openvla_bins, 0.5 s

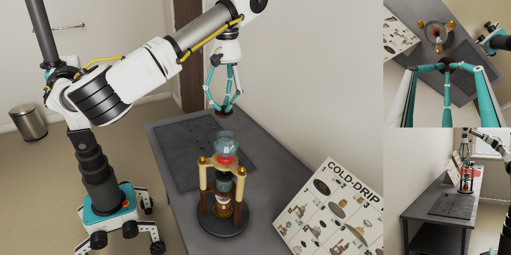R 98 -62 685, 5 82 57, -57 -45 69, 11, tips 0 -13 199, 10 6 199, -10 6 199. Base. Camera 1497, -5 -82 -57

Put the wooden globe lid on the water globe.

125 155 78 128 128 128 0 128 128 128 128 128 128 128 128 128 128 128 128
